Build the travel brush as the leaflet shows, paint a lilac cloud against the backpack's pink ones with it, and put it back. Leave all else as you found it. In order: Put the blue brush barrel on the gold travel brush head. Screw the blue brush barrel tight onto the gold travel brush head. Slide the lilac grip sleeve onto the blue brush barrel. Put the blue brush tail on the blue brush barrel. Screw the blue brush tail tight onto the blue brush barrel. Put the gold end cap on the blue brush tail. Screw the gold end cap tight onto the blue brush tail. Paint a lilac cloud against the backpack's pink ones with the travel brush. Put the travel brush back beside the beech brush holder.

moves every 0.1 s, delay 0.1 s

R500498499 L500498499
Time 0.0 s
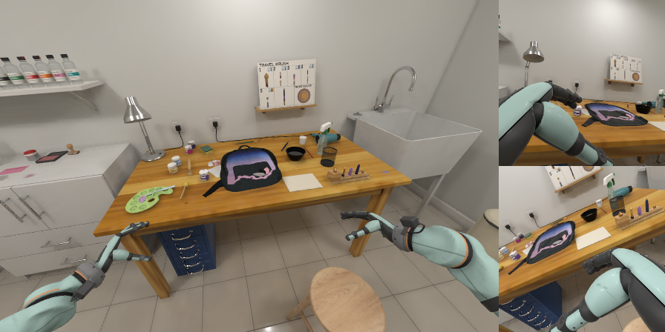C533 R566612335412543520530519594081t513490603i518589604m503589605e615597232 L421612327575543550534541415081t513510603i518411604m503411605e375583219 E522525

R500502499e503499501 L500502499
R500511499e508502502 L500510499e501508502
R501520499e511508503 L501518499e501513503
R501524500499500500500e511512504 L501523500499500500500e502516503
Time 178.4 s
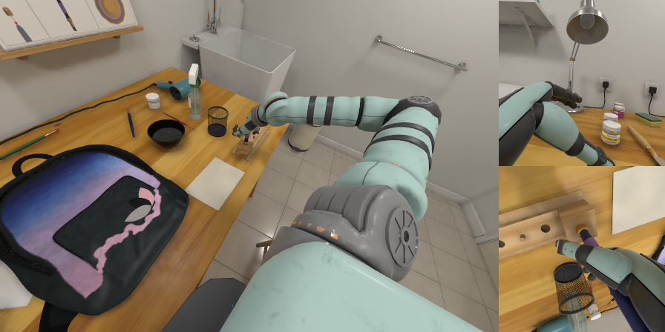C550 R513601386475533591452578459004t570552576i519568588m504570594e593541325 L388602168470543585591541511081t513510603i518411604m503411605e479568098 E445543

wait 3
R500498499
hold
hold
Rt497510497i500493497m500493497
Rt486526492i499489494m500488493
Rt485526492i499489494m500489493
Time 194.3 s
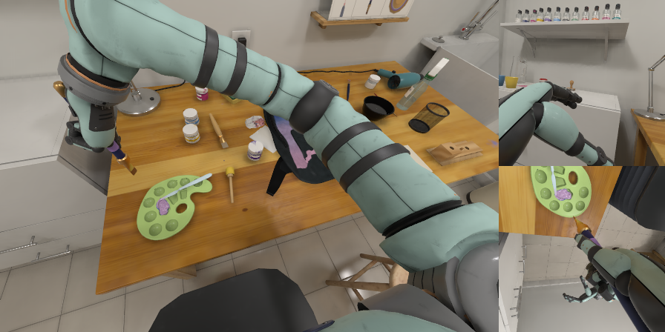C557 R433555294406532507523579442000t559577567i519542553m504538544e534550313 L377600250528543586579541454081t513510603i518411604m503411605e407566138 E483544

Ri500500498m500501499
R502498500
hold
hold
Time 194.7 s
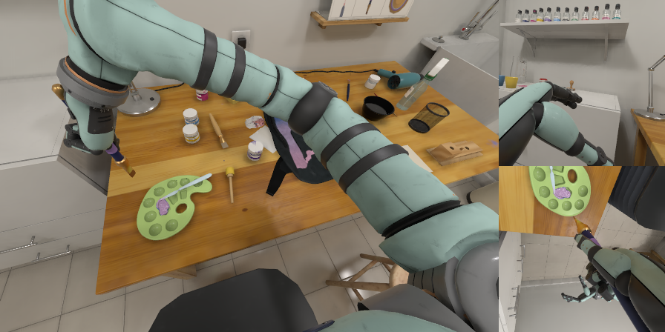C557 R433555294406532507523578442000t559577567i519542553m504537544e533551312 L377600250528543586579541454081t513510603i518411604m503411605e407566138 E483544

hold
R502498500
R503498500
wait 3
R501511499
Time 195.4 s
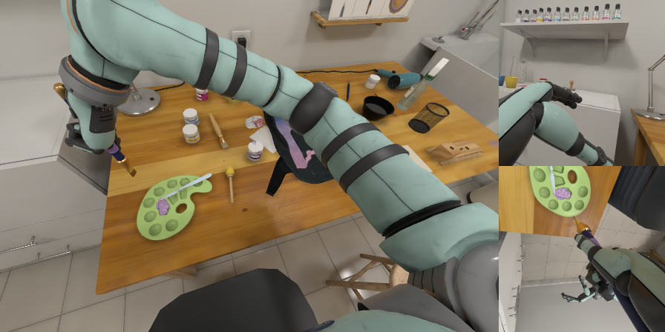C557 R434555294406532507523578442000t559577567i519542553m504537544e534551313 L377600250528543586579541454081t513510603i518411604m503411605e407566138 E483544

R501524499
R501535499
R502543499
R502546499
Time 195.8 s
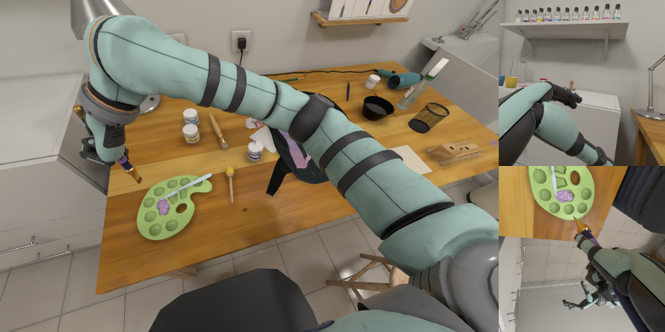C557 R434566294406532507523578442000t559577567i519542553m504537544e535559312 L377600250528543586579541454081t513510603i518411604m503411605e407566138 E483544

R501545499i500500499m500501500
R501538498
R502530499
R502524499i500500499
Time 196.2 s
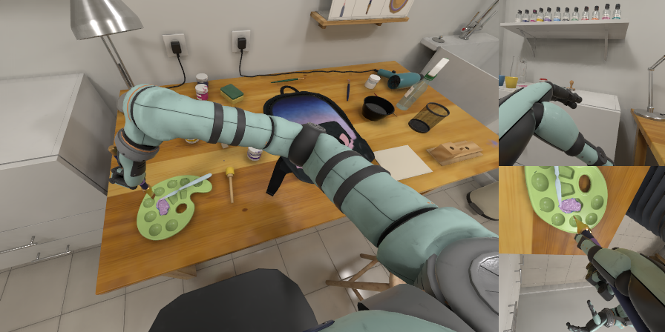C557 R434584294405532506523578442000t559577567i519542554m504537544e537572308 L377600250528543586579541453081t513510603i518411604m503411605e407566138 E483544

R502519499i500500498
R501510499m500502499
R501502499501500499500
hold
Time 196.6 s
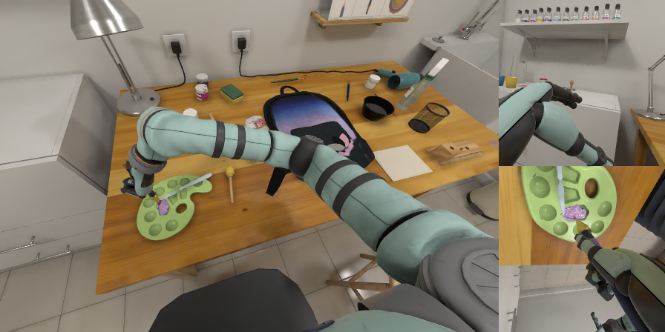C557 R434594294405532506523578442000t559577567i519541554m504537545e539578306 L377600250528543586579541453081t513510603i518411604m503411605e407566138 E483544

R501498500500500500500i500501498
hold
hold
R503503498500501500500
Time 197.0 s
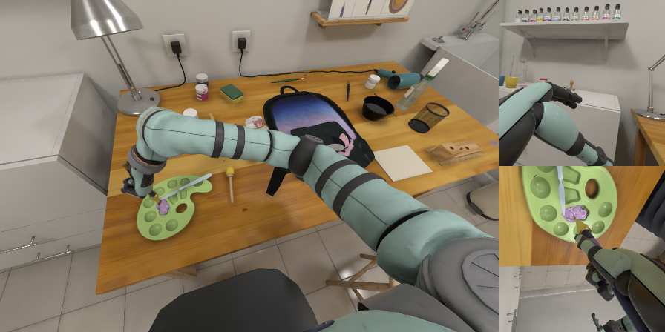C557 R434594294406533507523578442000t559577567i519542554m504538545e539578306 L377600250528543586579541454081t513510603i518411604m503411605e407566138 E483544

R504508498499501500500
R503508498
R502506499
R501505499
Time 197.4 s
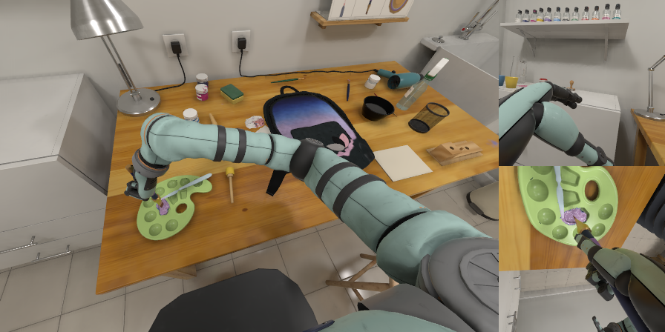C557 R434597294406533507523578441000t559577567i519542554m504538545e540580306 L377600250528543586579541454081t513510603i518411604m503411605e407566138 E483544

R501505499
hold
Ri500500499m500501500
hold
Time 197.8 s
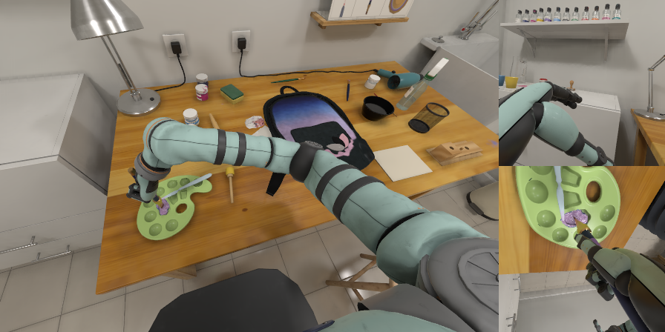C557 R434600294406533507523578441000t559577567i519542554m504538545e540581305 L377600250528543586579541454081t513510603i518411604m503411605e407566138 E483544

hold
R501489500i500500498
R503478501500501501500m500501499
R513475505500503501500
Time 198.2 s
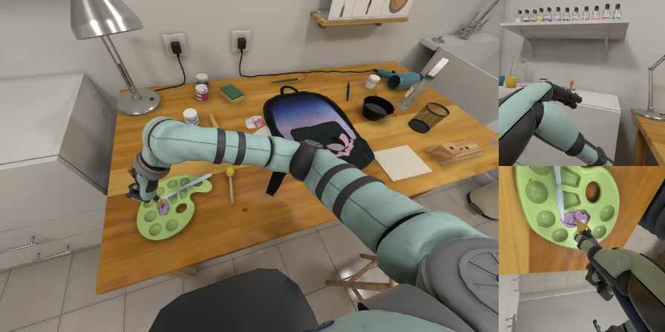C557 R434598294406533507523578441000t559577567i519541554m504538545e539580306 L377600250528543586579541454081t513510603i518411604m503411605e407566138 E483544

R525478509500505500500i500501497m500502499
R537486515500506500500
R545493520500508500500i500500499m500501500
R549497521500509500500e547503501
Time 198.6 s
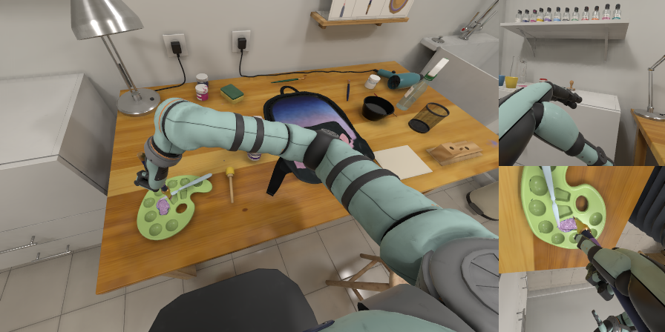C557 R444590298407533514518578440000t559577567i519541553m504538545e549576310 L377600250528543586579541454081t513510603i518411604m503411605e407566138 E483544

R549497521500509500500i500500498e548503498
R548497521500509500500m500501499
R548497521499509500500
R549497521499509500500
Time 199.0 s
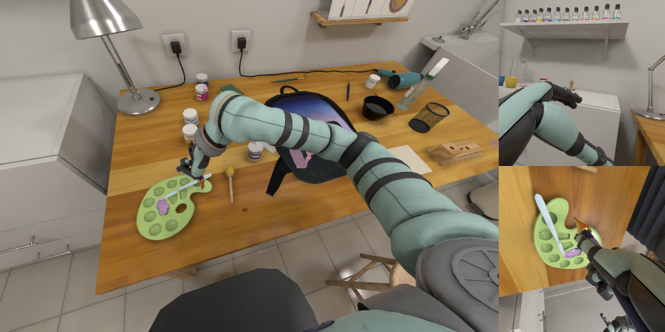C557 R465589308409532527510578438000t559577567i519541554m504538545e570576309 L377600250528543586579541453081t513510603i518411604m503411605e407566138 E483544

R549498521500509500500i500501496m500503499
R548498521500509500500
R548497521500509499500
R549497522500509499500e540491479
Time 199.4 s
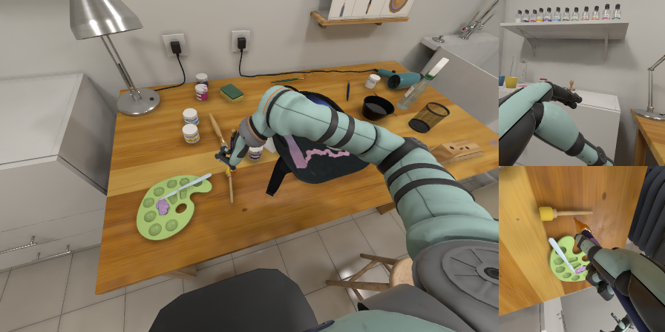C557 R487588318414532539500578437000t559577567i519541553m504538545e591573304 L377600250528543586579541453081t513510603i518411604m503411605e407566138 E483544

R549497522500509500500
R548497521500510500500
R548497521501510500500
R548498521501509500500
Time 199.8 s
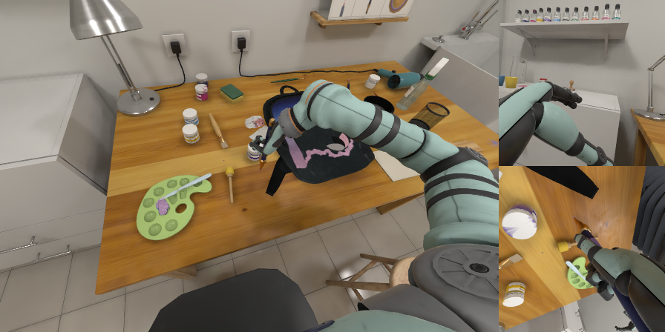C557 R508587328420533551492577437000t559577567i519541553m504538545e609568294 L377600250528543586579541453081t513510603i518411604m503411605e406566138 E483544

R548498521500509500500
R548497522500509500500
R547497522500510499500
R547497521500510499500
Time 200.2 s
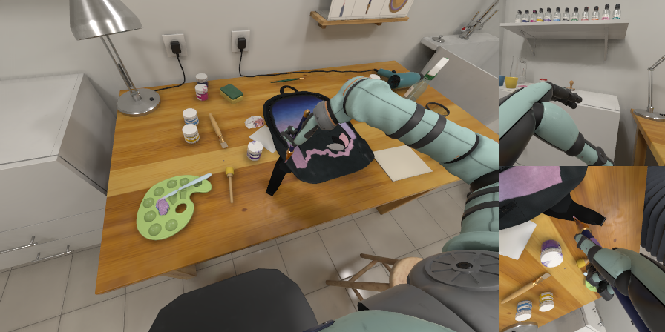C557 R529587339428532561483578439000t559577567i519541553m504538545e621561282 L377600250528543586579541453081t513510603i518411604m503411605e406566138 E483544

R547497521500509500500
R547497521500509500500
R547498521501510500500
R542504519501509500500
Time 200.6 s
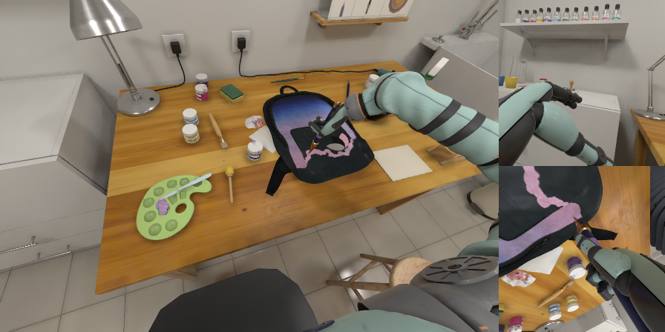C557 R550586349437533571475577442000t559577567i519541553m504538545e626555274 L377600250528543586579541453081t513510603i518411604m503411605e406566138 E483544

R536511516500508499500
R522517509
R509520503500502500500
R502513500
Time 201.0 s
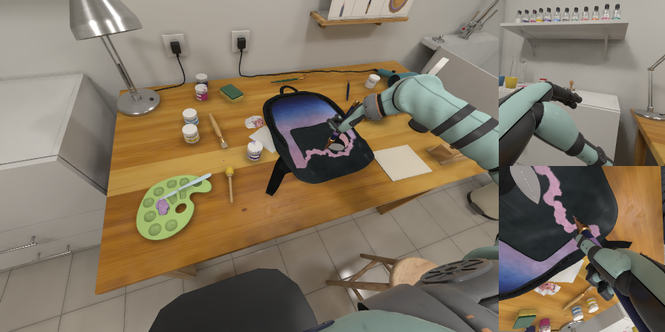C557 R565591356445533577470578445000t559577567i519541553m504538545e628558270 L377600250528543586579541453081t513510603i518411604m503411605e406566138 E483544

R500503499i500501497
Ri500501498m500501499
hold
hold
hold
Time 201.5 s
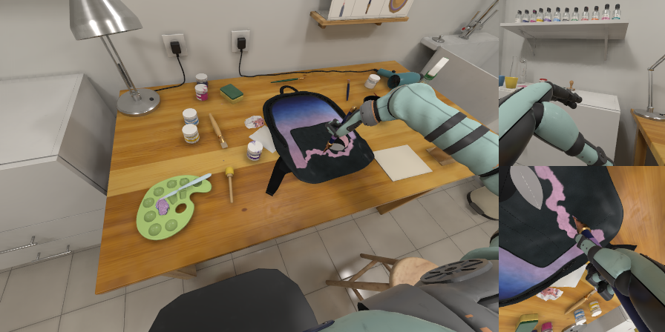C557 R566594356445532577469578445000t559577567i519541553m504538545e628560270 L377600250528543586579541454081t513510603i518411604m503411605e406566138 E483544

hold
R499498499
hold
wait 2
R499506496
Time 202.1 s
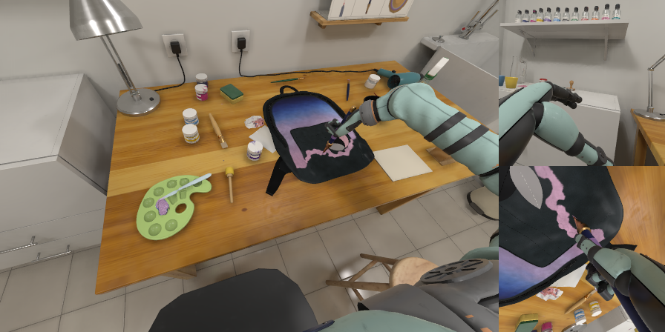C557 R566594356445532577469578445000t559577567i519541553m504538545e628560270 L377600250528543586579541454081t513510603i518411604m503411605e406566138 E483544

R497512494
R497511495499500500500
R499507497
R500503499
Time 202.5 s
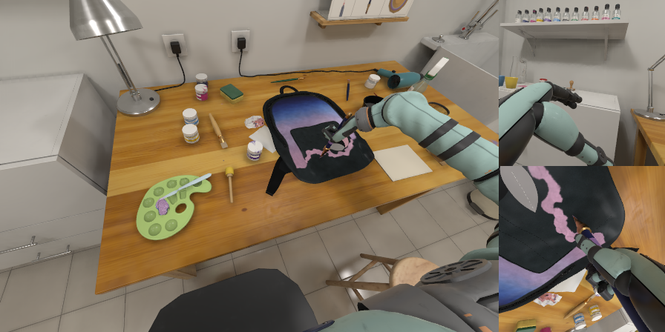C557 R565599355445533577469577445000t559577567i519541553m504538545e628562269 L377600250528543586579541454081t513510603i518411604m503411605e406566138 E483544

hold
hold
R495499499
R490499500
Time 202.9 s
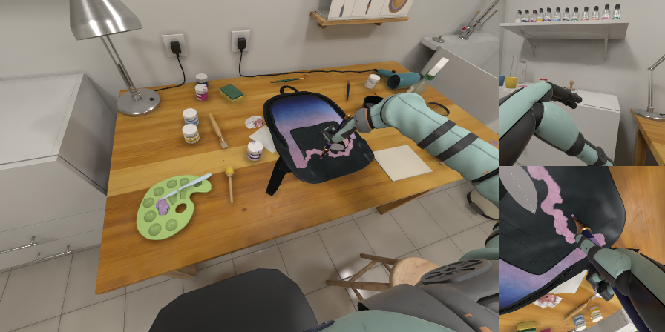C557 R564600355446533577469577445000t559577567i519541553m504538545e627563270 L377600250528543586579541454081t513510603i518411604m503411605e406566138 E483544

R488499501
R488499501i500500499m500501500
R488499500
R488498500
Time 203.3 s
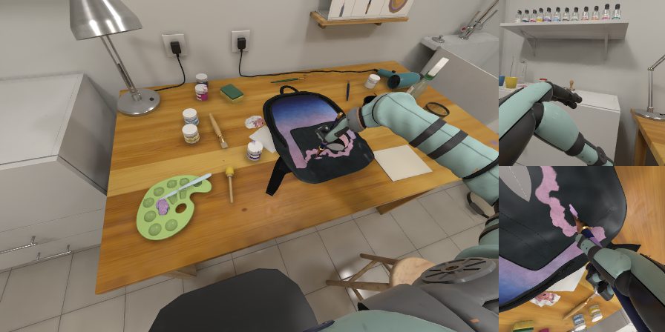C557 R559600355446534577469577444000t560577567i519541553m504538545e626564272 L377600250528543586579541454081t513510603i518411604m503411605e406566138 E483544

R494499501
R500499502i500500498m500501499
R502499505
R503499509i501501497m500502498
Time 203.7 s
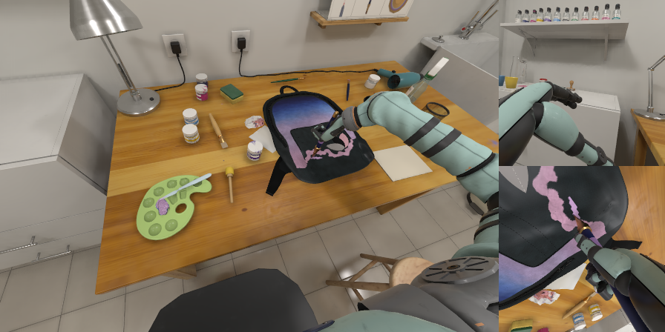C557 R557600356446534577469577444000t559577567i519541553m504538545e625565274 L377600250528543586579541454081t513510603i518411604m503411605e406566138 E483544

R507499509
R510498505i500500499m500501500e501497499
R509498501
R507499498m500501500
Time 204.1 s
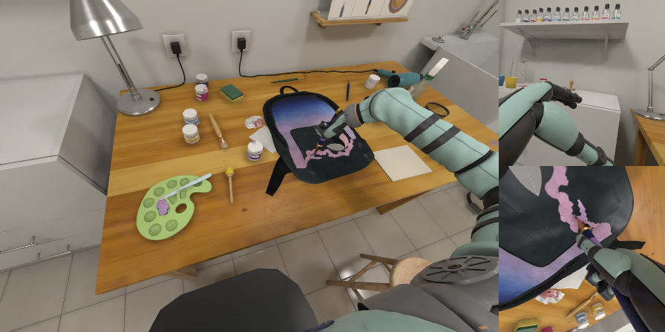C557 R560600359445534577469577444000t559577567i519541553m504538545e624565275 L377600250528543586579541454081t513510603i518411604m503411605e406566138 E483544

R507499497
R508499496i500500498
R508498496
R508499497
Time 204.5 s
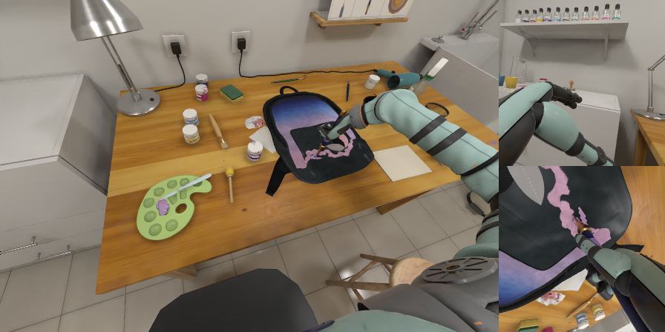C557 R563600358445533577469577444000t559577567i519541553m504538545e625564273 L377600250528543586579541454081t513510603i518411604m503411605e406566138 E483544

R508499499i500501496m500503498
R509498502i500501497m500502498
R509499501i500500499m500501500
R508499500m500501499
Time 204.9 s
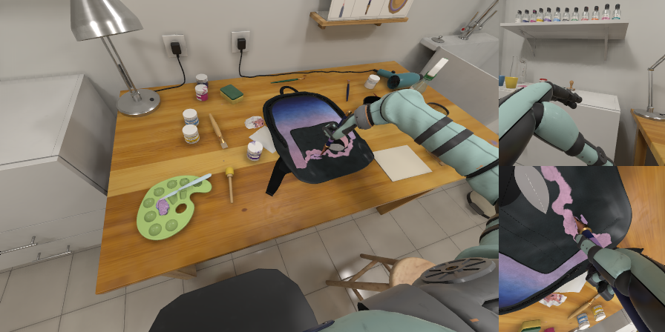C557 R567600359445533577469577445000t559577567i519541553m504538545e626564272 L377600250528543586579541454081t513510603i518411604m503411605e406566138 E483544

R509498501
R510498502m500501499
R508499499
R505499495
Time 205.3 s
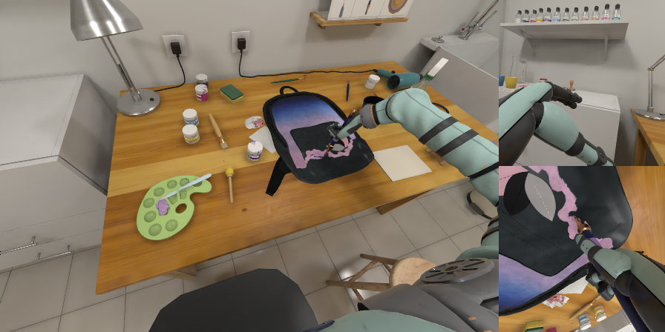C557 R571600359445533577469577445000t559577567i519541553m504537545e626564271 L377600250528543586579541454081t513510603i518411604m503411605e406566138 E483544

Ri500501498m500502499
R501497498
R500494499
R500490499
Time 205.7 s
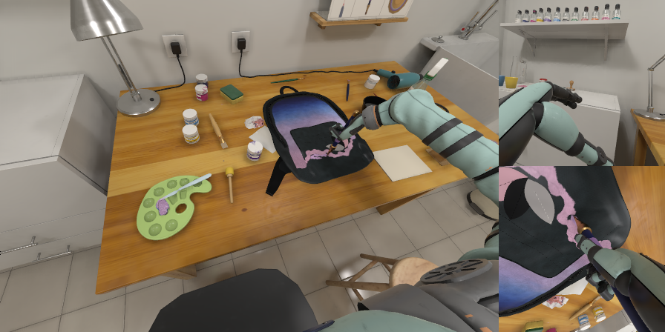C557 R572600358445533577469577445000t559577567i519541553m504538545e627563270 L377600250528543586579541454081t513510603i518411604m503411605e406566138 E483544

R500487499
R499486499
R499490499
hold
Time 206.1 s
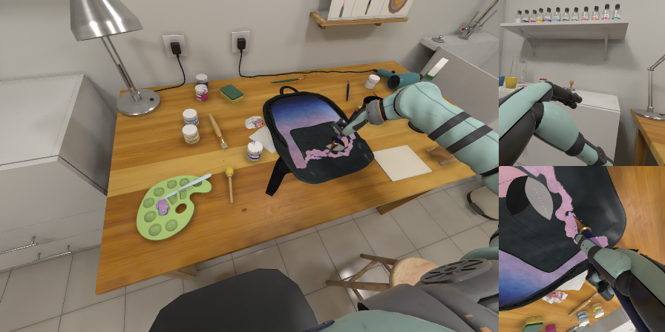C557 R571595358446533577469577445000t559577567i519541553m504538545e628561270 L377600250528543586579541454081t513510603i518411604m503411605e406566138 E483544

hold
hold
R490498494500498500500
R477497488500496500500
R466496483500494500500e498498505
